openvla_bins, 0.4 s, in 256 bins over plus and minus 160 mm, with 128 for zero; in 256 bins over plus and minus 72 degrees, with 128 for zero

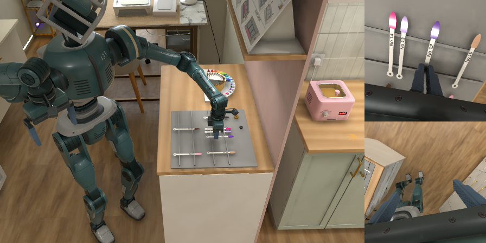R -376 27 986, 1 73 68, -68 50 -53, 110. L 165 67 1612, 1 73 68, 1 68 -73, 7. Base. Camera 1191, -1 -73 -68

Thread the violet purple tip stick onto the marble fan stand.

128 128 128 128 128 128 255 132 64 150 128 133 132 0 128 128 128
